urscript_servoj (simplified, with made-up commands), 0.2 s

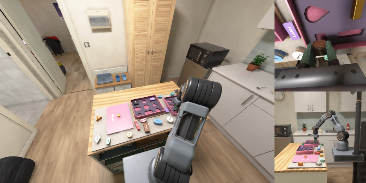R joints 40 29 103 0 48 -41, 407 -296 978, 0 0 -100, 1 -100 0, 29. Torso joints 546. Base. Camera 21 146 1581, 73 -18 -66, -24 -97 0
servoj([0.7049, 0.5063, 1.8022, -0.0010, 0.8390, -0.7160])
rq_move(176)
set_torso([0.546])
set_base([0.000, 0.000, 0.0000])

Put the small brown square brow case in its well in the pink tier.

servoj([0.7093, 0.5124, 1.7953, -0.0038, 0.8374, -0.7080])
rq_move(204)
set_base([0.000, 0.000, 0.0002])
